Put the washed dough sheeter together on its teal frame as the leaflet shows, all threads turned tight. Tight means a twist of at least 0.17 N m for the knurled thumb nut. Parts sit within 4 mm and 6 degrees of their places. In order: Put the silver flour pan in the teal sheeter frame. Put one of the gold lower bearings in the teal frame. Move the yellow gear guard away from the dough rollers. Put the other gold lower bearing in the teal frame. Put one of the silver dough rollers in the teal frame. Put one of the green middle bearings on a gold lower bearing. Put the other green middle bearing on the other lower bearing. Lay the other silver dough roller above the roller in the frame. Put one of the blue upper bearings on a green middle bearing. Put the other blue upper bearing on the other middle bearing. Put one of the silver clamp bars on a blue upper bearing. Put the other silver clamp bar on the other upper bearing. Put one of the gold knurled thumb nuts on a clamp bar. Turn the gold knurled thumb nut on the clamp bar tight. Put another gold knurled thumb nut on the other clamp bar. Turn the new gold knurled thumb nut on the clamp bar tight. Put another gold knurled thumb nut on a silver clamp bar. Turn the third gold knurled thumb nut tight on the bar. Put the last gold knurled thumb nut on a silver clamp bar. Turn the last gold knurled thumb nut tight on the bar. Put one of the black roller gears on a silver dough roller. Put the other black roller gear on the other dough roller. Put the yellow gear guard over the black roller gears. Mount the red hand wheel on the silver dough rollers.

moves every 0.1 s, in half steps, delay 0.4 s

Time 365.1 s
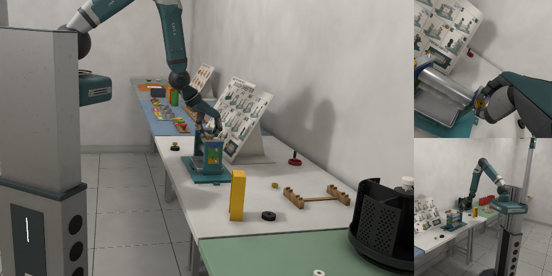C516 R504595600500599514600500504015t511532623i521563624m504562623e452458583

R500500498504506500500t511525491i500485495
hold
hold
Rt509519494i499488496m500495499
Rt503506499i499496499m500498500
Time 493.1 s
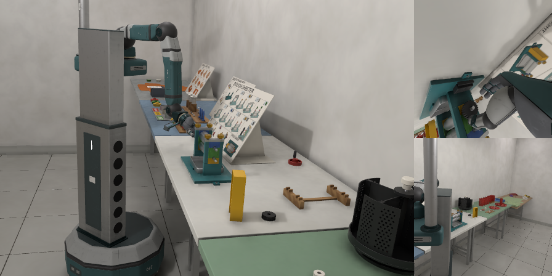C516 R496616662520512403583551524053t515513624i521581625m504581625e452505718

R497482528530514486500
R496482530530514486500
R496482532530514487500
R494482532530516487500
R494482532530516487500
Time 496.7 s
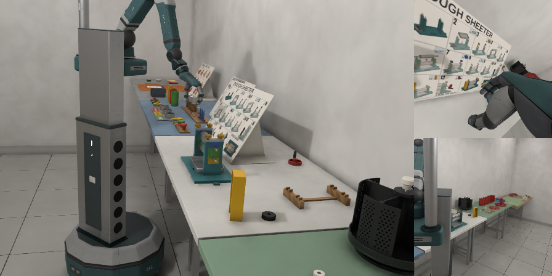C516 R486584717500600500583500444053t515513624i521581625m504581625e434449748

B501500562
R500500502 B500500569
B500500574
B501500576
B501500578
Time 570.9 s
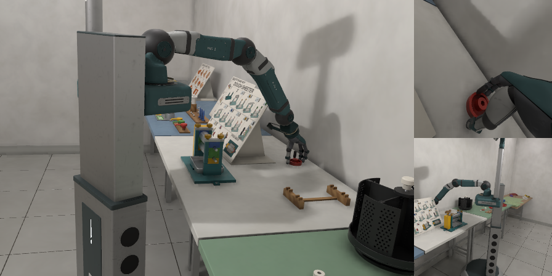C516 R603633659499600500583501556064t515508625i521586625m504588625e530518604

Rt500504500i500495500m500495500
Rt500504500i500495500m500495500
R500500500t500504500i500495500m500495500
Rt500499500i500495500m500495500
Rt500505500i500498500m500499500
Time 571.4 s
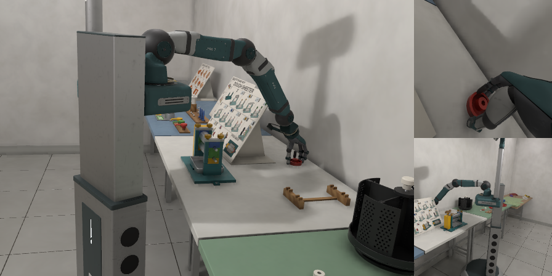C516 R603634659500600500583500556059t515509625i521583625m504583625e530518604

Rt501515498i500493499m500497499
Rt501525496i500488498m500495498
Rt501525496i499486498m500493498
Rt501525496i499483497m500489498
hold
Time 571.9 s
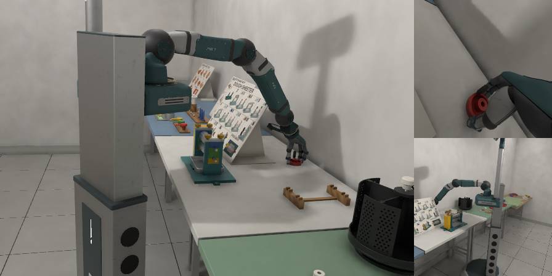C516 R603634659500600500583500556054t515511625i521579625m504580625e530518604

hold
R500476500
R502454496502502498500
R513454477508512497500
R521468456515520496500
R529476443519526496500
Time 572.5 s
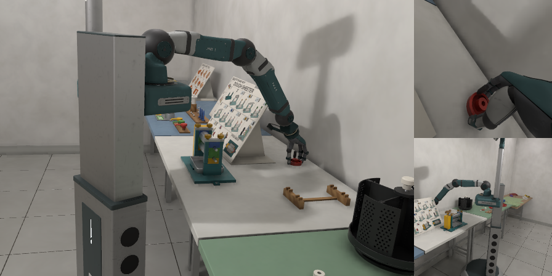C516 R603632659500600500583500556052t515512624i521579625m504580625e530517604

R530478439521528494500
R530478437521528492500
R526480435521528494500
R524478432523528495500
R525478430523528493500
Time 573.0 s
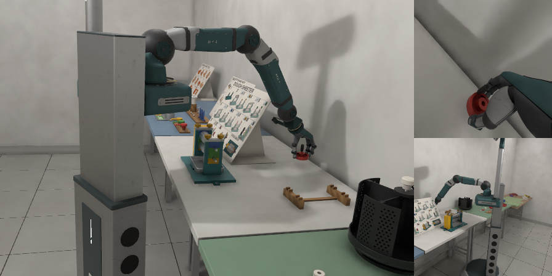C516 R609622648505599514592490539052t515512624i521579625m504580625e533506599

R523474430523526491500
R519474430523526493500
R517474429523526493500
R515474427523526491500
R511472427526526489500
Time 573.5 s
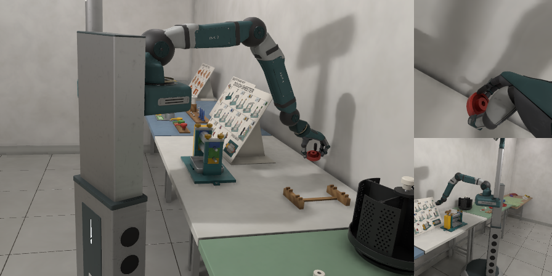C516 R616616631518593532597478510052t515512624i521579625m504580625e536500589

R509470427526524489500
R505470426524524489500
R503468426524524489500
R501466424526524489500
R497466423526522487500
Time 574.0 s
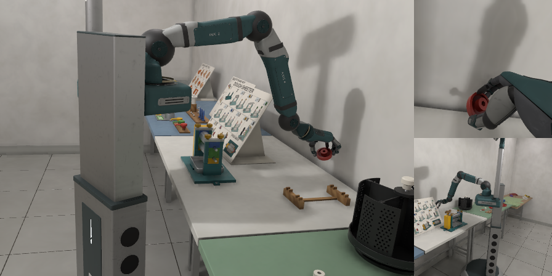C516 R620608612535581546593471480052t515512624i521579625m504580625e539495580

R493466425526522487500
R491464424526522487500
R487464424526520485500
R483464423526520483500
R479462423526520483500
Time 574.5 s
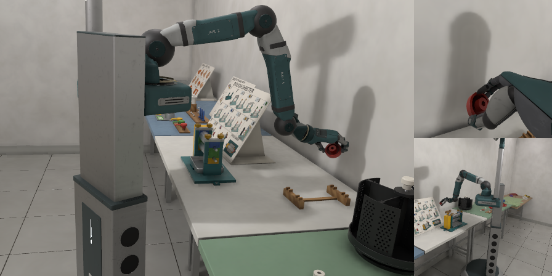C516 R620598592555564554583469453052t515512624i521579625m504580625e540492570

R475462424526518483500
R471460424526518481500
R469460426526518481500
R465460425527516479500
R461460427525516479500
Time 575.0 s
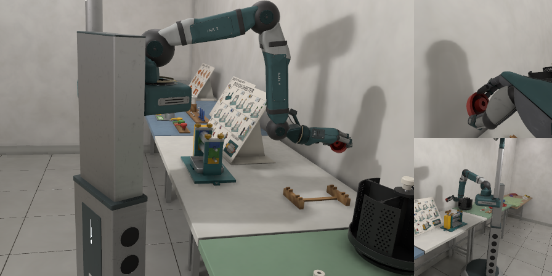C516 R616586571573541556568472432052t515512624i521579625m504580625e540489559

R456462432525514479500
R457464440523512481500
R465472453518510484500
R476480467512506487500
R486490480507504493500
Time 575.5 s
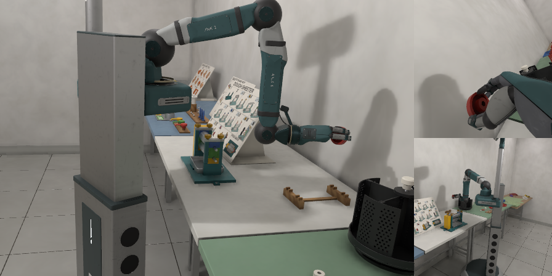C516 R606574551586512550552479417052t515512624i521579625m504580625e539488548

hold
hold
hold
B499500502
B498500509
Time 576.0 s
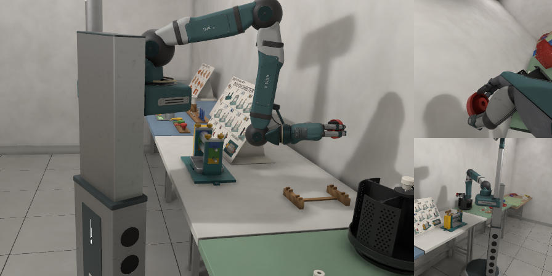C516 R600569543589500546546484413052t515512624i521579625m504580625e539488544

B496500519
B493500529
R500500502 B490500537
R498500502 B488500546
B486499554
R500498502500500500500 B484499561
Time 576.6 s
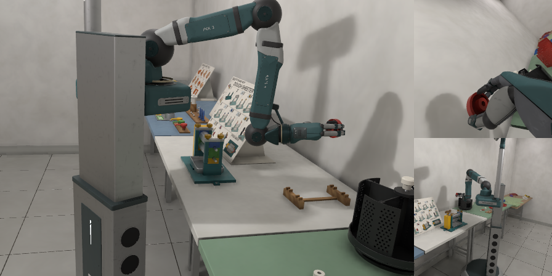C516 R599569548587500550549484414052t515512624i521579625m504580625e537488547

B483499566
B482499571
B481499575
B480498578
R498500500 B479498580
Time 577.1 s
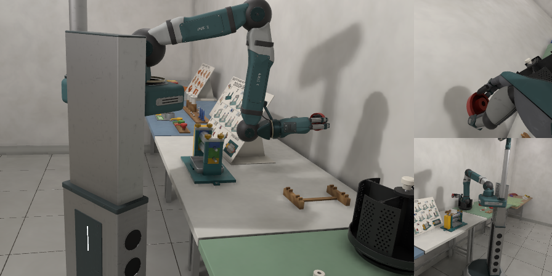C516 R591569573575500566565484426052t515512624i521579625m504580625e530488561

B479498579
R500500500 B480498578
B481498576
B481498573
B482499568
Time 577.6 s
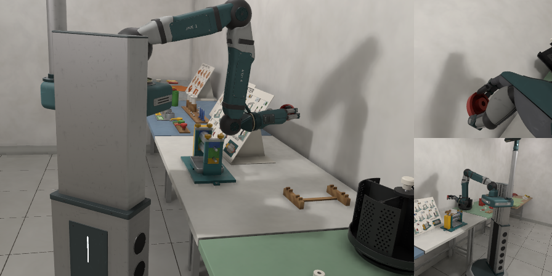C516 R569569605552500585584484448052t515512624i521579625m504580625e515488576

B484499562
B486499557
B487499550
R500500500 B489499541
B492499533
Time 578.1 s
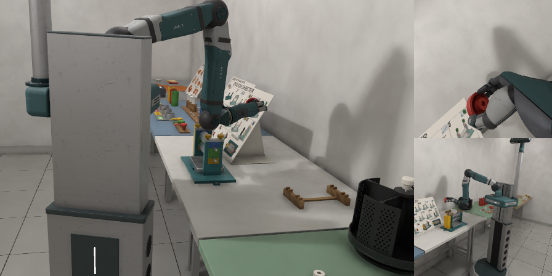C516 R541569629527499596595484474052t515512624i521579625m504580625e498488585

R502500500 B495499524
B497499514
R502500500 B497499506
B493499504
B484499507
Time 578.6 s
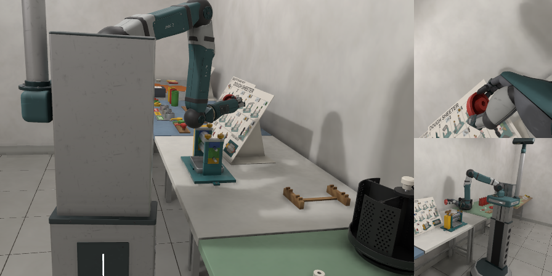C516 R523569638511499599598484489052t515512624i521579625m504580625e487488588

B474499510
B465499512
B456499515
B448499519
B442499522
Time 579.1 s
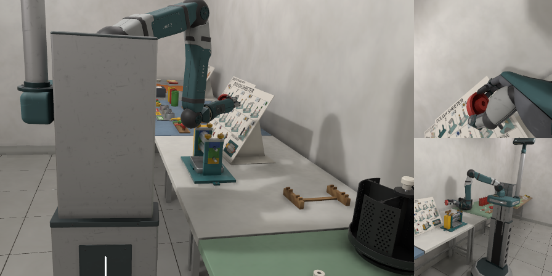C516 R519569637507500600598484493052t515512624i521579625m504580625e486488583

R498498498 B438499525
B435499528
B433498530
B433498530
B435499528
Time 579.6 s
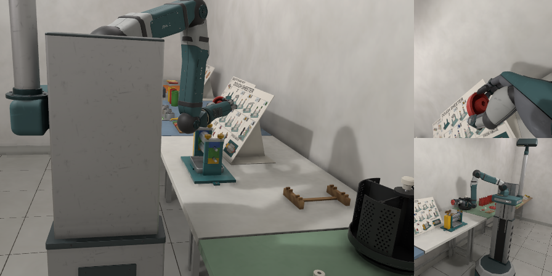C516 R513569616499500600599484501052t515512624i521579625m504580625e485488559

B438499526
B442499526
B448499524
B456499520
B465499516
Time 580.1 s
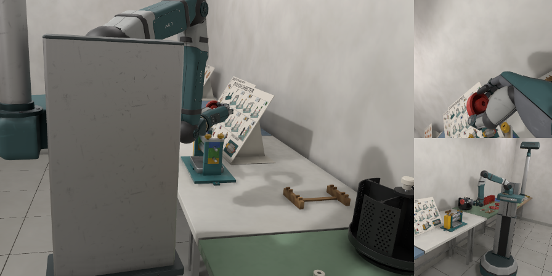C516 R508569588488499599598484512052t515512624i521579625m504580625e486488529

R500502502 B474500511
R500502502t500525496m501490498 B484500506
B493500503
hold
hold
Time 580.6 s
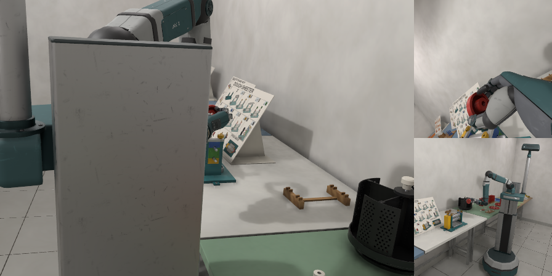C516 R506569570480499598597484520052t515512624i521579625m504580625e488488510

hold
hold
hold
hold
hold
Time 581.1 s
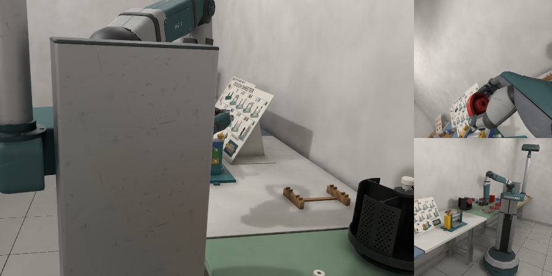C516 R506569567480500598597484520052t514512624i521579625m504580625e489488509

Rt503525496
hold
R500504502
R505522509
R510542517
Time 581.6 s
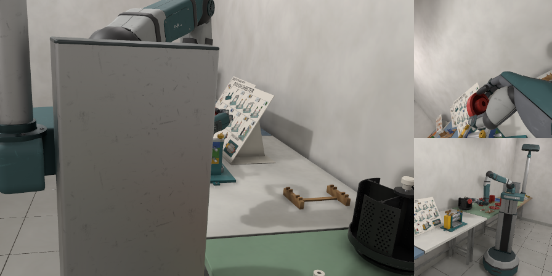C516 R506569567479499598597484520052t514512624i521579625m504580625e489488509

R515566526
R520584531500502500500
R524592533498502500500
R526594535
R524592535
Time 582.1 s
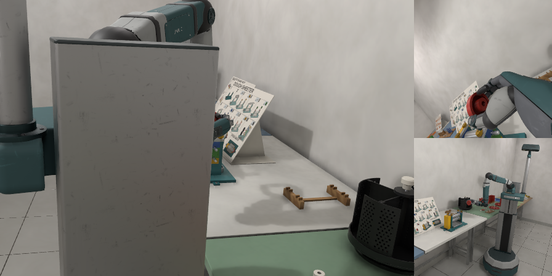C516 R508578571479499598597483520052t515512624i521579625m504580625e490497511

R522582533
R514556532
R506528531498498500500
R502510518
hold
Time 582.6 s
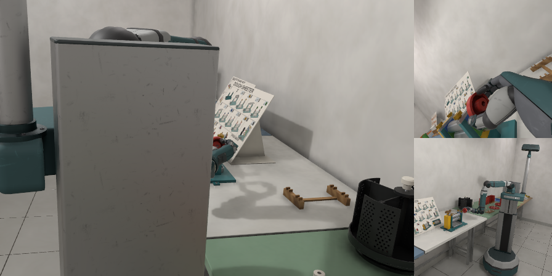C516 R514602581480499598597483520052t515512624i521579625m504580625e491523513

hold
hold
hold
R500500502
R500500504500500502500
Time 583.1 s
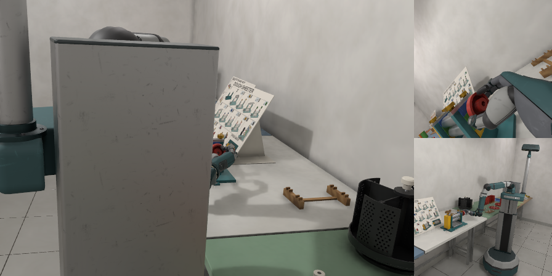C516 R514606585479500598596483520052t515512624i521579625m504580625e491527513

R499500508500500504500
R499498510
R497498510500498500500
R497500510
R497500510
R499500510
